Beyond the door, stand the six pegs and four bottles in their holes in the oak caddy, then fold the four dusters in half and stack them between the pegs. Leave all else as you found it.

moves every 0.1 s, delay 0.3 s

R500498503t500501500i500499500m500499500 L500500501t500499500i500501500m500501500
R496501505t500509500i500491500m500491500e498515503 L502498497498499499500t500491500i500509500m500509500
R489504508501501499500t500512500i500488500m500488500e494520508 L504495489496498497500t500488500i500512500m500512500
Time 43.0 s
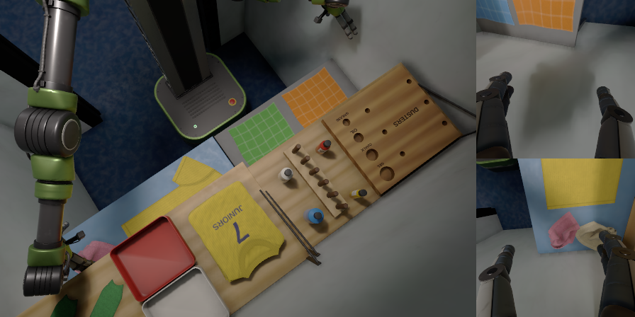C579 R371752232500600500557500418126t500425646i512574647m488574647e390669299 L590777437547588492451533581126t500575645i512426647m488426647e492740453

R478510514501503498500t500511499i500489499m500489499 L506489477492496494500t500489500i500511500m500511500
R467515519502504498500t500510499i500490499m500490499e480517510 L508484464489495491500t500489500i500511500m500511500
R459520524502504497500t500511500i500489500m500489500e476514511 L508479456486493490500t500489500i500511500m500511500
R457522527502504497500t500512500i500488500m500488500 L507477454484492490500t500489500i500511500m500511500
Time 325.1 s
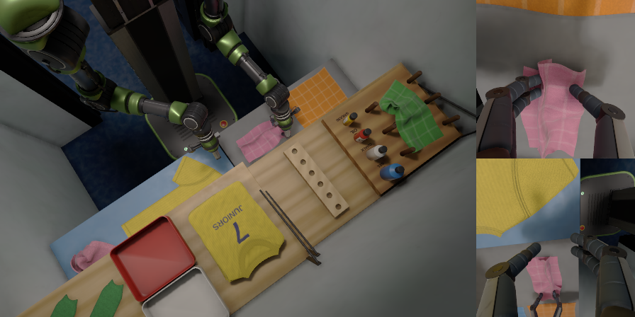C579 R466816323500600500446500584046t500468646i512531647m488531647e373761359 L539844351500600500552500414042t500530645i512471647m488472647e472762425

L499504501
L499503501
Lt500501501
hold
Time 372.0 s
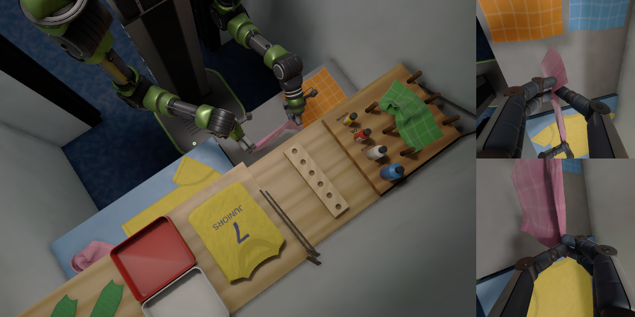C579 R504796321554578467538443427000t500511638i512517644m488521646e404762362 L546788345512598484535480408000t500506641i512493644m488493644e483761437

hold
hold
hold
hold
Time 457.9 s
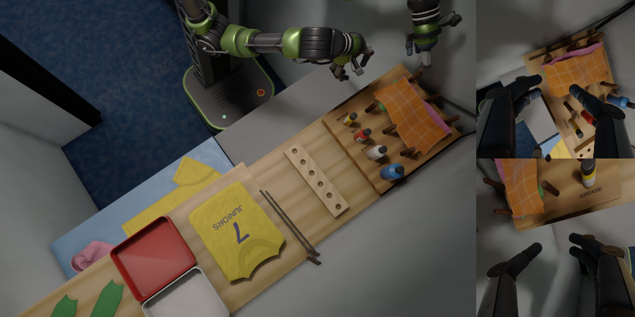C579 R579725364541591496415536461042t500470646i512529647m488529647e472723392 L620714369534593485516479404042t500530645i512471647m488471647e556722443

R488526510500505505500 L475536533494493500500
R489527509499505504500 L475542532493496500500
R490528509499505504500 L475544531493497500500
R490530509499504504500 L476546529494497500500
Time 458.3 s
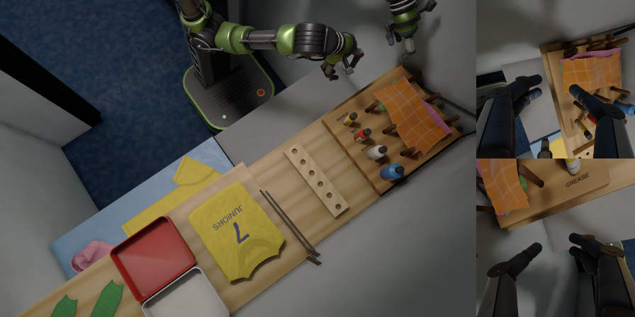C579 R574733367535593493411531465042t500470646i512529647m488529647e468725395 L612722380535592484528474408042t500530645i512471647m488471647e543727458

R491532509499504504500 L478548526495497501500
R492536508499504504500 L484550521498498504500
R493539507498505504500 L489553515501499507500
R494544506498505504500 L494555509505500510500
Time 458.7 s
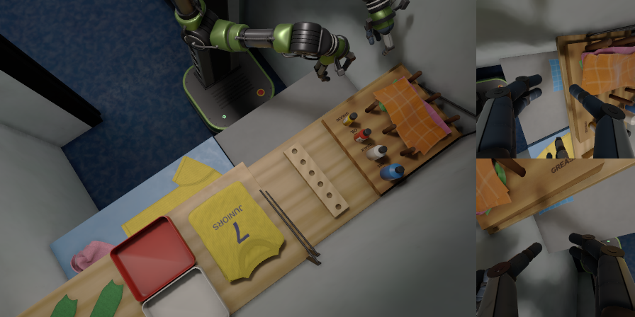C579 R571743370530595491408526470042t500470646i512529647m488529647e463726398 L604737390536591479532467411042t500530645i512471647m488471647e527728476

R496545506498504504500 L497556504507500511500
R497540505499503503500 L499548502507500511500
R497532504499502502500 L500538501506500509500
R497519503 L499523501
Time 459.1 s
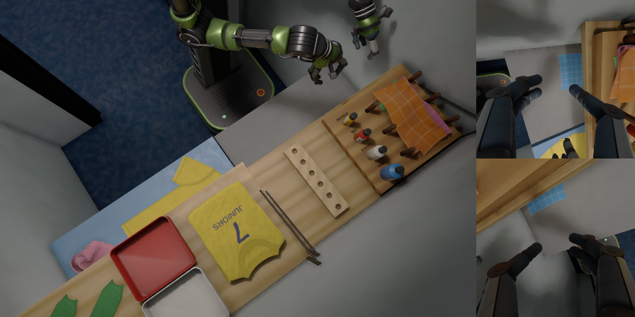C579 R569757371525596488406521474042t500470646i512529647m488529647e459727400 L601755394527595482535473410042t500530645i512471647m488471647e523727481

R497509502499501500500
hold
hold
L499499501
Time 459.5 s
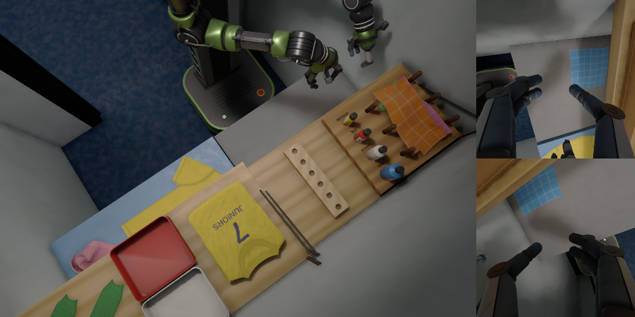C579 R568765372522596486405519476042t500470646i512529647m488529647e457727401 L602765394519597487537481409042t500530645i512471647m488471647e525727478

hold
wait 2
R500499501 L500499500
hold
hold
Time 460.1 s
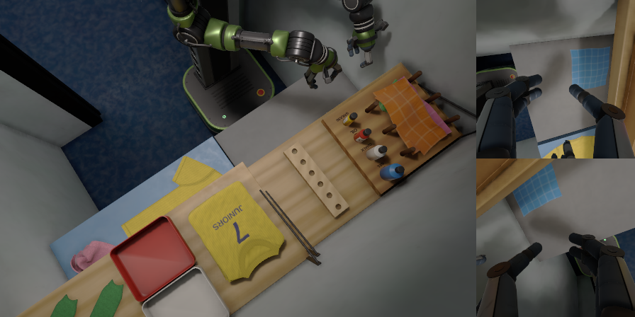C579 R568765372523596486405519476042t500470646i512529647m488529647e457727401 L602766394519597487537481409042t500530645i512471647m488471647e524727478

hold
R499500500
R499502500 L499502500
R499506500e501506500 L499506500e501506500
R499511500e501512500 L499511501e501512500
R499517500e501519500 L499516501e500519500
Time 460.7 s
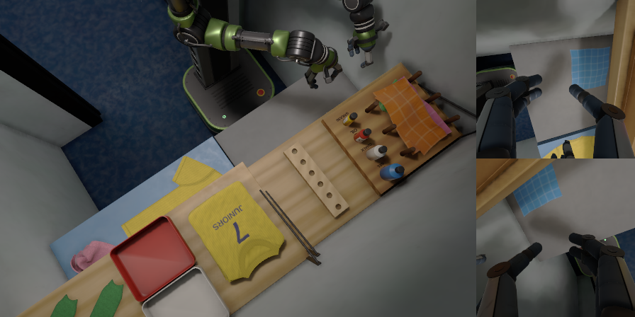C579 R569765372523596486405519476042t500470646i512529647m488529647e457727401 L602766394519597488537481409042t500530645i512471647m488471647e525727478

R499521500e501523500 L499521501e500523500
R499527501e500526500 L499527500e500526500
R499532501e500527500 L499532500e500527500
R499532501e500527500 L499532500e500527500
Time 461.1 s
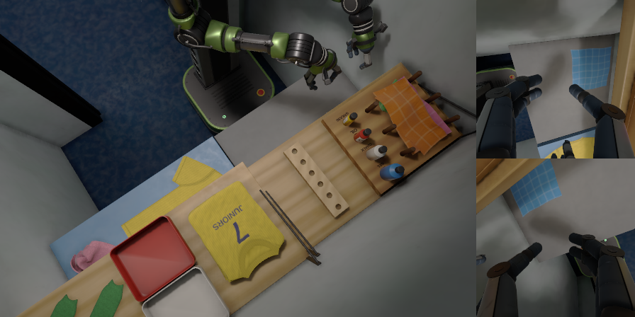C579 R569769372523596486405519476042t500470646i512529647m488529647e457732401 L602770394519597487537481409042t500530645i512471647m488471647e525732478

R499529501e500527500 L498529501e500527500
R499526500e500527500 L498527501e500527500
R499526500e500527500 L499526501e500527500
R499525500e501527500 L499525500e501527499
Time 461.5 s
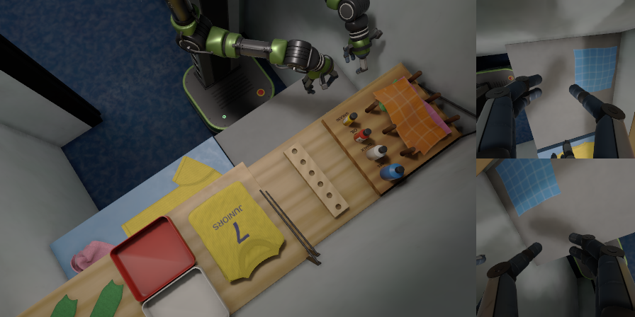C579 R569780372523596486405519476042t500470646i512529647m488529647e457741401 L602780394519597488537481409042t500530645i512471647m488471647e525741478

R499526501e501527500 L499526500e501527499
R499525501e501527500 L499525500e501527499
R499527501e500527500 L499527501e500527500
R499526500e500527500 L499526501e500527500
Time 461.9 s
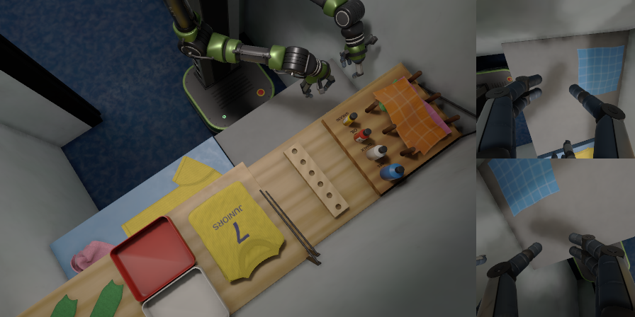C579 R569789372523596486405519476042t500470646i512529647m488529647e457750401 L602789394519597488537481409042t500530645i512471647m488471647e525750478

R499528500e500527500 L499527501e500527500
R499526500e501527500 L499526500e501527499
R499526501e501527500 L499526500e501527499
R499526501e500527500 L499526500e501527499
